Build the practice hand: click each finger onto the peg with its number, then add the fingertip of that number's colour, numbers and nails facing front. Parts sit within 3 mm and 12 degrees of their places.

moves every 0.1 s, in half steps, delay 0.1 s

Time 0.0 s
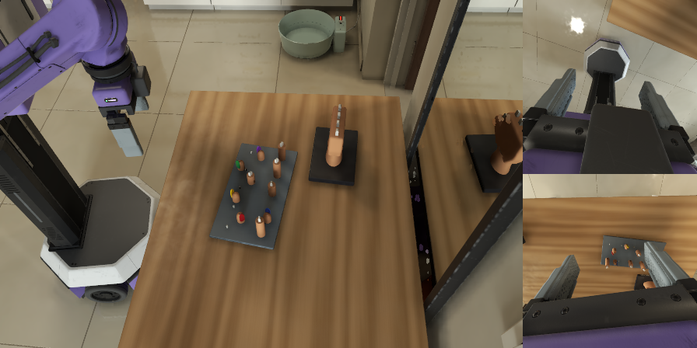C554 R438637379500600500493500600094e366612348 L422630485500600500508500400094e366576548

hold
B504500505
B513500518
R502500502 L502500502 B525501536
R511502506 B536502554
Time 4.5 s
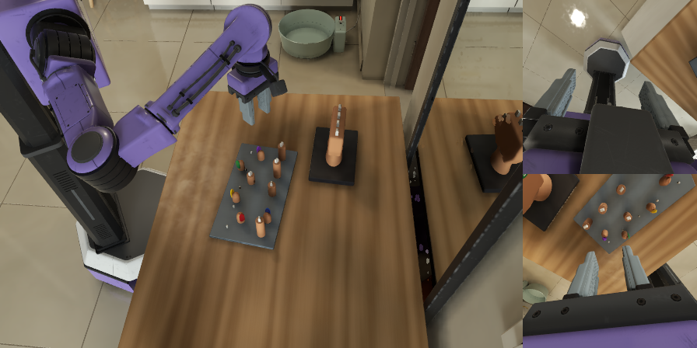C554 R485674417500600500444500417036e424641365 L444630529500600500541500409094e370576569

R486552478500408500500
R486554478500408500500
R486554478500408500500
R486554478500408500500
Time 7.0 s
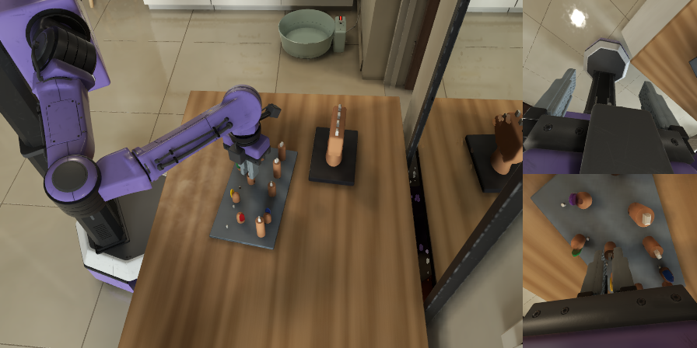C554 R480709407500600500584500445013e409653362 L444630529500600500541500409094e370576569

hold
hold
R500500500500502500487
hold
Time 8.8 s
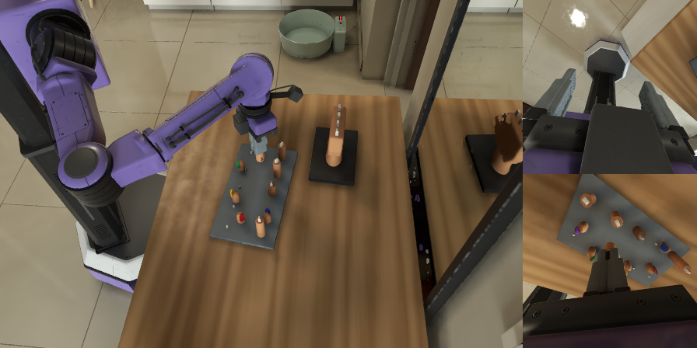C554 R488689412500600500539500408004e421644364 L444630529500600500541500409094e370576569

R561442537500592500500
R563444539500592500500
R565448540500592498500
R567452542500592498500
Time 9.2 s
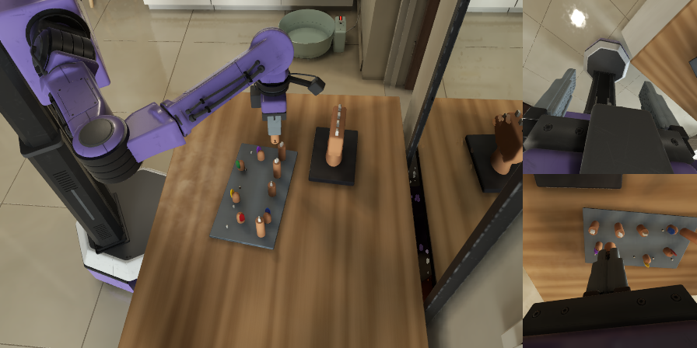C554 R499679419499600500485500401004e430632369 L444630529500600500541500409094e370576569

R568454544500592498500
R570456544500592498500
R570460546500592498500
R572462545500592498500
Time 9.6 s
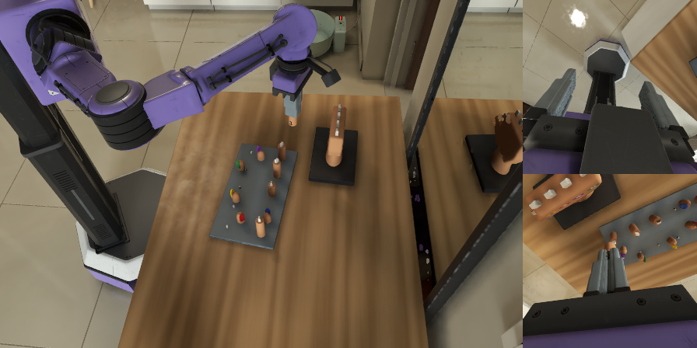C554 R509673425500600500445499417004e439621378 L444630529500600500541500409094e370576569

R574466545500592498500
R574468545500592500500
R574472547502592498500
R577478549502592498500
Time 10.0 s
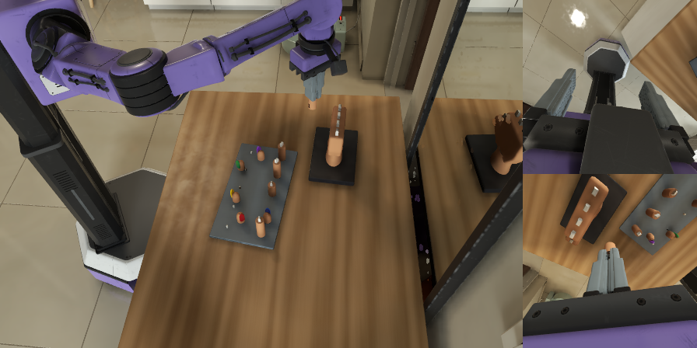C554 R521668433499600500409499458004e448615390 L444630529500600500541500409094e370576569

R577486549500592498500
R574496547500590500500
R561512537500578500500
R543524528500564498500
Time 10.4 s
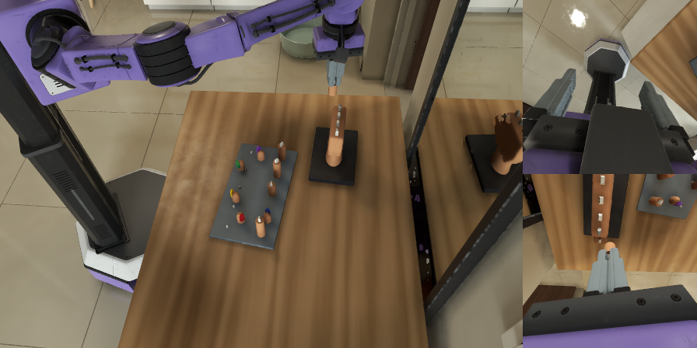C554 R532667440499600500400499503004e455615404 L444630529500600500541500409094e370575569

R525524514500542498500
hold
hold
hold
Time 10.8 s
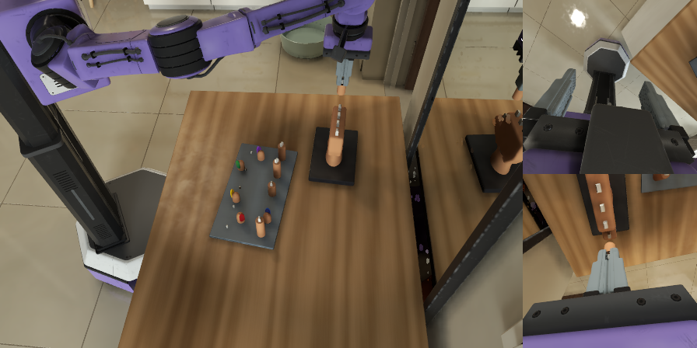C554 R534670441500600500401500517004e457616408 L444630529500600500541500409094e370576569

hold
hold
R500522500
R502544498
R500560498500502500500
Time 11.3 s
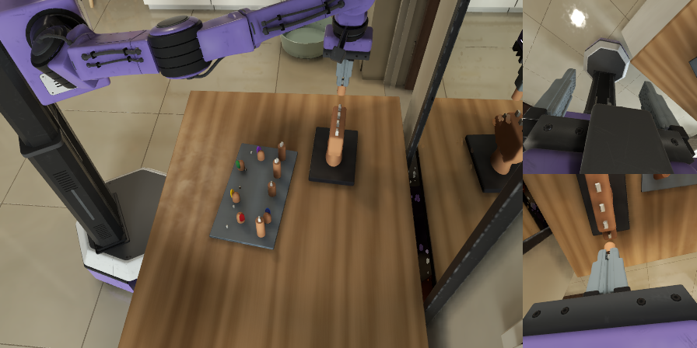C554 R534672441500600500401500517004e458617408 L444630529500600500541500409094e370576569

R502562500
R500552500
R500542500
R498532500
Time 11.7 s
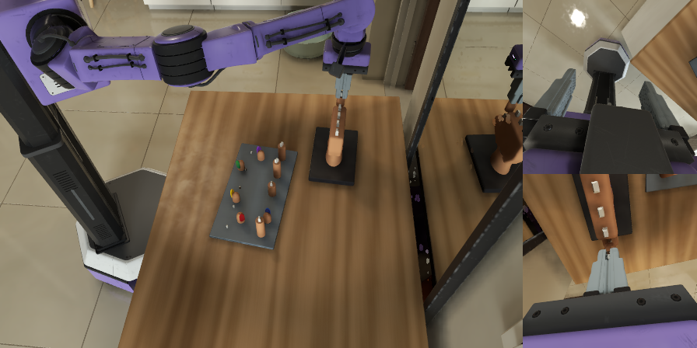C554 R535681441500600500402500518004e458621407 L444630529500600500541500409094e370576569

R498524500
R500520500
R500518500
R500518500
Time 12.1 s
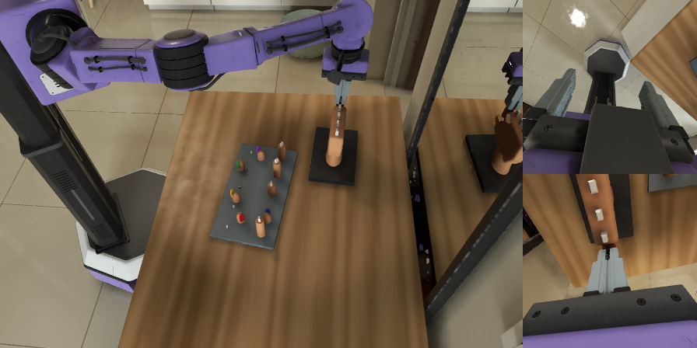C554 R535685441500600500402500518004e458622406 L444630529500600500541500409094e370576569

R500514500
R500510500
hold
hold
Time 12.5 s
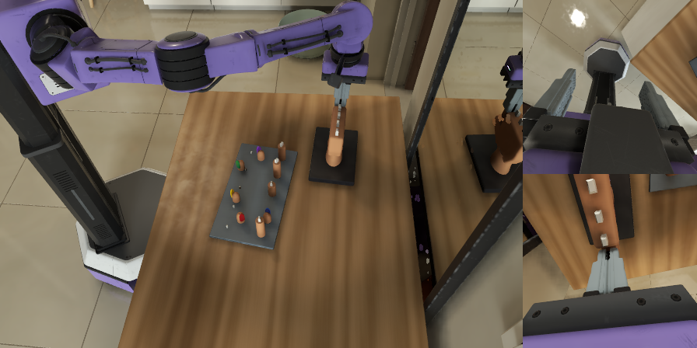C554 R535686441500600500402500518004e458623406 L444630529500600500541500409094e370576569

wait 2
R500508500
R500514500
R500518500
R500522500
R500528500
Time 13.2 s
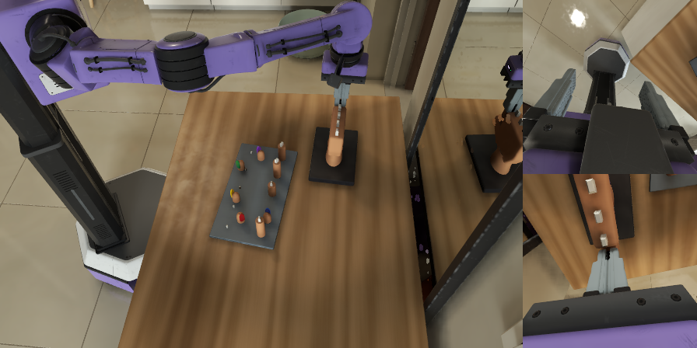C554 R534686441501600500402501518004e459623406 L443629529500600500541500409094e370575569

R500530500
hold
hold
hold
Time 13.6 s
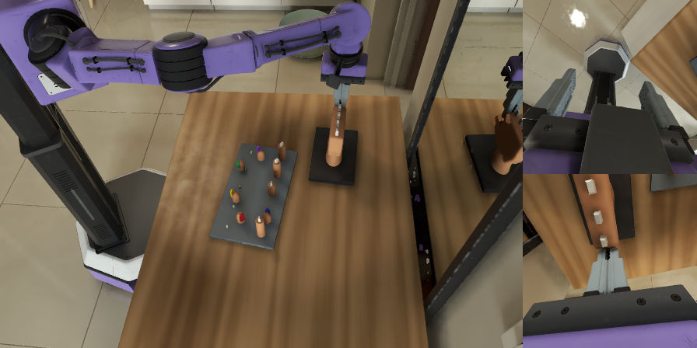C554 R534686441502600500402502518004e459624406 L443629529501600500541500409094e370575569

R500522500
R500514500
R500506500
R500498500
hold
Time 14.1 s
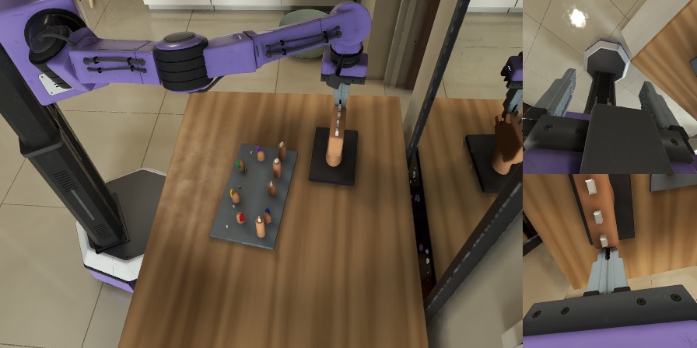C554 R534686441501600500402501518004e458623406 L444630529500600500541500409094e370576569

R500496502
hold
hold
R500496502500500500526
hold
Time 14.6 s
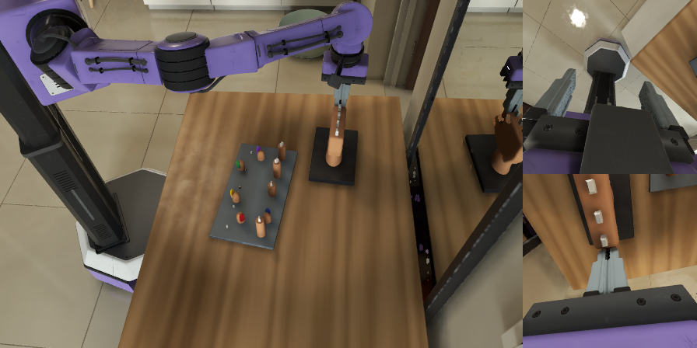C554 R535686441500600500402500518009e458623406 L444630529500600500541500409094e370576569

hold
hold
R500498498
R500478498
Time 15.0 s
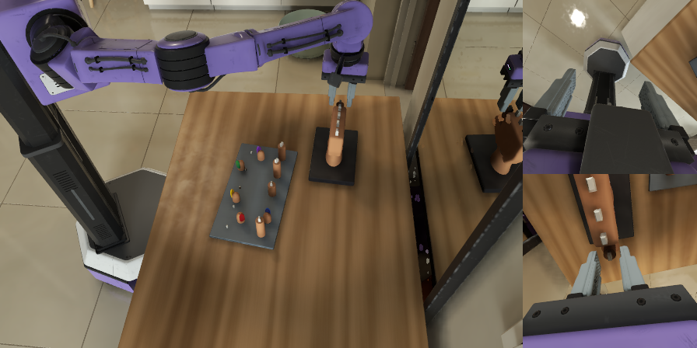C554 R535686441500600500402500518030e459623406 L444630529500600500541500409094e370576569

R496454499
R478430491500510500500
R455424483500522500506
R428450469500538500500
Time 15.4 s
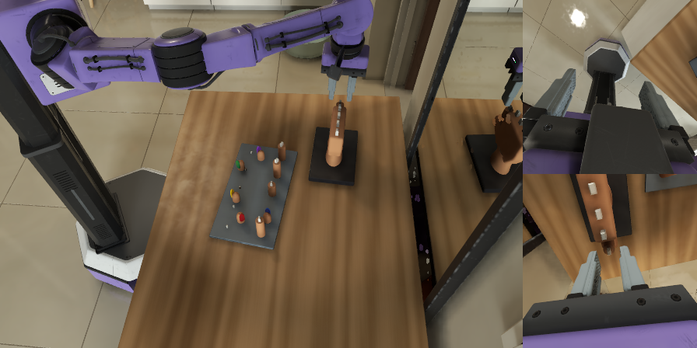C554 R532678440500600500402500522036e457619404 L444630529500600500541500409094e370576569

R406488458500552500500
R397530453500560500500
R395554454500564502500
R398570457500566502500
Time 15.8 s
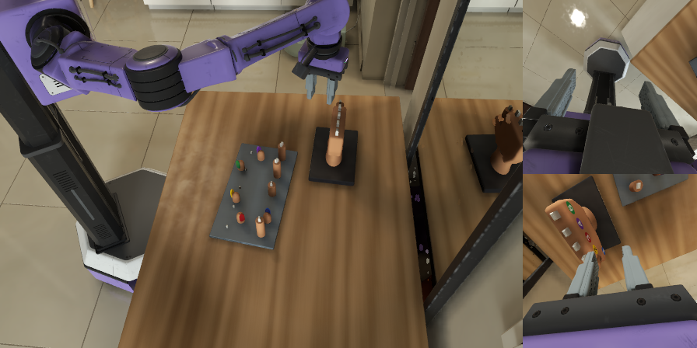C554 R516679432501600500415501552036e448620387 L444630529500600500541500409094e370576569

R403578461500566502500
R409584464500566502500
R420582468500564502500
R439572475500556502500
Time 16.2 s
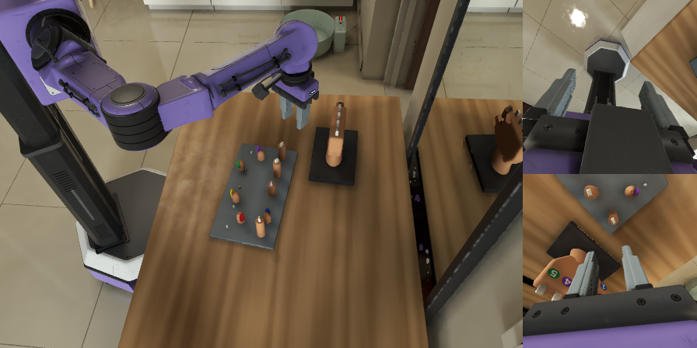C554 R504690427500600500435500576036e438629375 L444630529500600500541500409094e370576569

R459558482500546502500
R476538492500530500500
hold
hold
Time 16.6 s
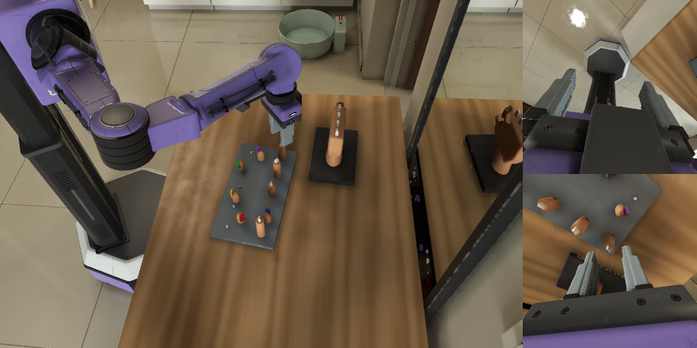C554 R499698425500600500452500588036e434633372 L444630529500600500541500409094e370576569

hold
hold
R500500500
R500500500500496500477
R500500500500480500500
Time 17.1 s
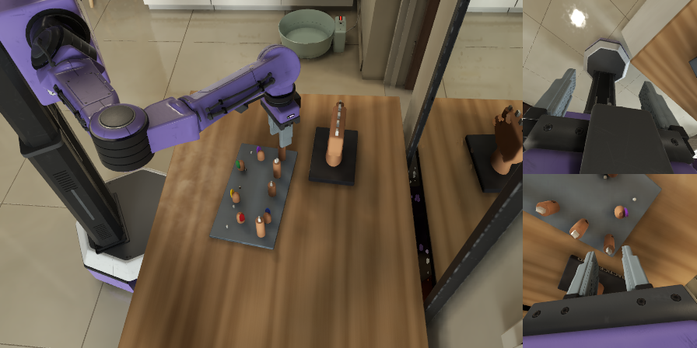C554 R499698425500600500452500588035e434633372 L444630529500600500541500409094e370576569

R500502500500460500500
R500502500500442500500
R500504498500432500500
R500506498498430500500
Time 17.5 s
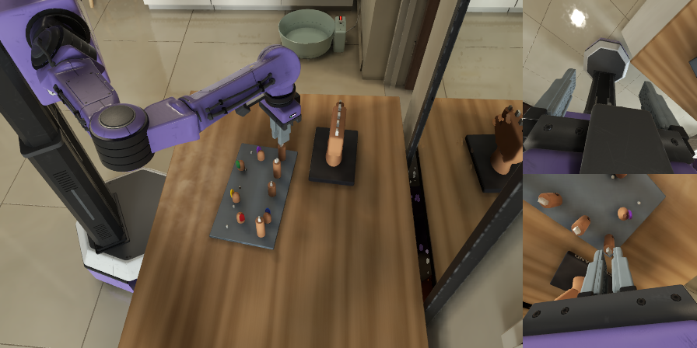C554 R499698425500600500435500576013e434633372 L444630529500600500541500409094e370576569

R500508498498432500500
R500516500500450500500
R500522500
R500526500
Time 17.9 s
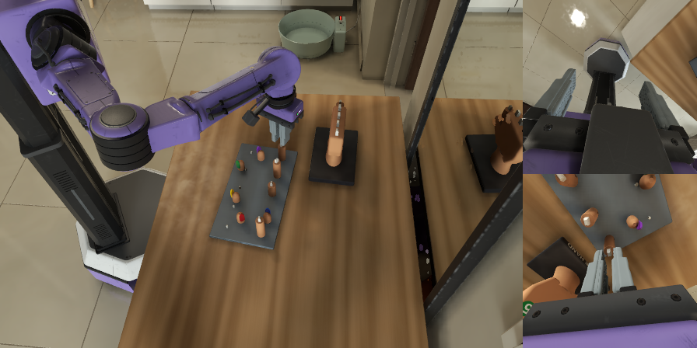C554 R499700425500600500414500551013e435633372 L444630529500600500541500409094e370576569

R500524500
R500518500
R500512500
hold
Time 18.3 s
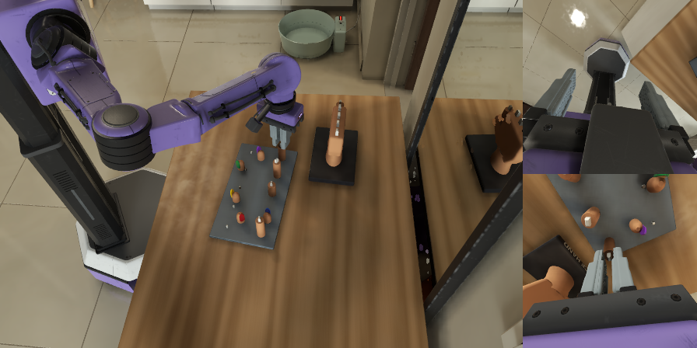C554 R499703425500600500412500548013e435633372 L444630529500600500541500409094e370576569

R500502500500500500487
hold
hold
hold
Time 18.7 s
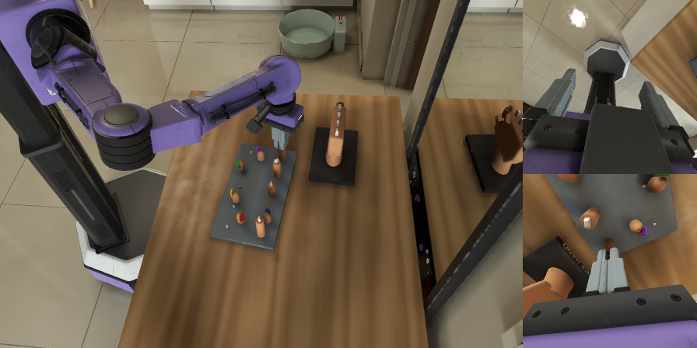C554 R499704425500600500412500548004e435633372 L444630529500600500541500409094e370576569

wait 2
R500488500
R500474500
R506450501500496500500
R515428504500492500500
R538404508498486500500
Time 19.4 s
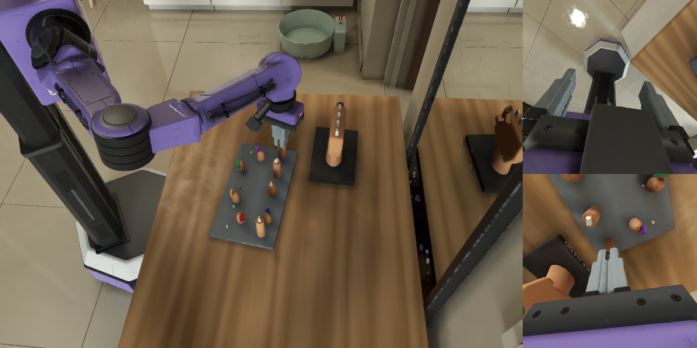C554 R499700425500600500412500547004e435632372 L444630529500600500541500409094e370576569

R559388515498482500500
R578380520498478500500
R589382522500476500500e557442566
R597384525500476500500
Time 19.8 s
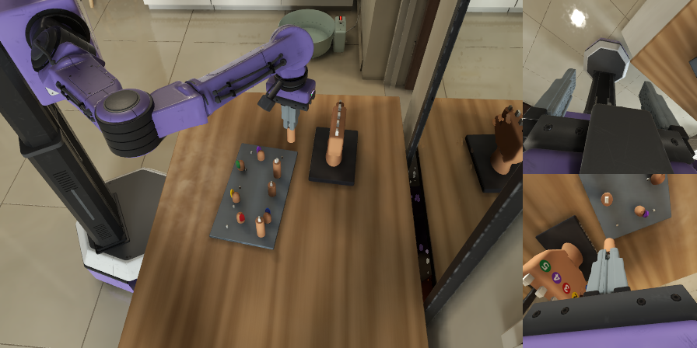C554 R508683427500600500408500539004e441624379 L444630529500600500541500409094e370576569

R601390525500476500500
R599404525500476498500
R593420524500478498500
R576446520500480498500
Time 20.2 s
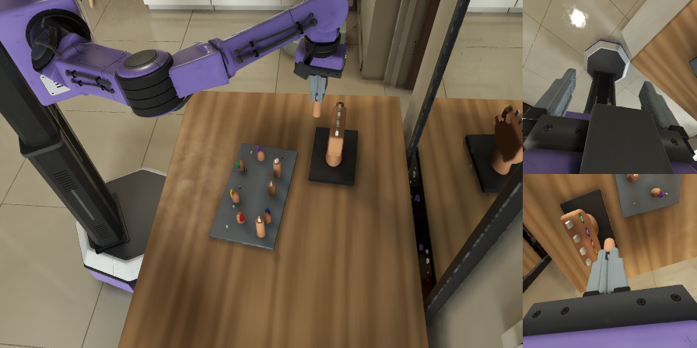C554 R523666430499600500404499527004e450616394 L444630529500600500541500409094e370576569

R559470515500484498500
R536488509500488498500
R519498503
hold
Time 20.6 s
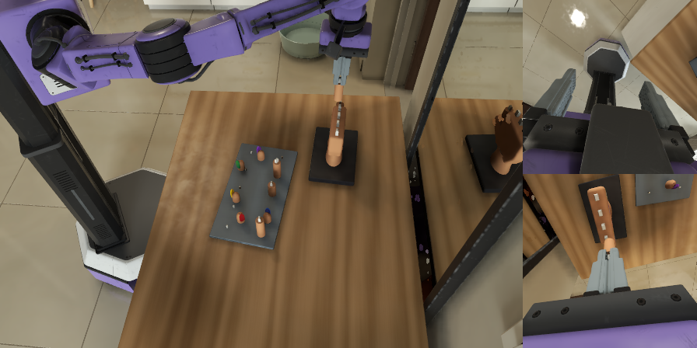C554 R533661433500600500402500518004e454614403 L444630529500600500541500409094e370576569

hold
hold
hold
R500514500
R500528498
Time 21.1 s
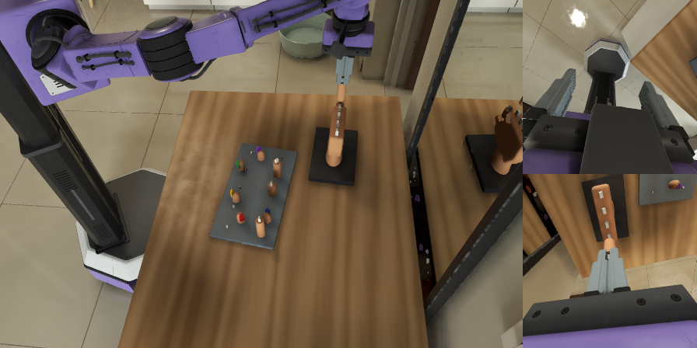C554 R533661433500600500402500517004e455614403 L444630529500600500541500409094e370576569

R500536498
R500534498
R500526500
R500522500
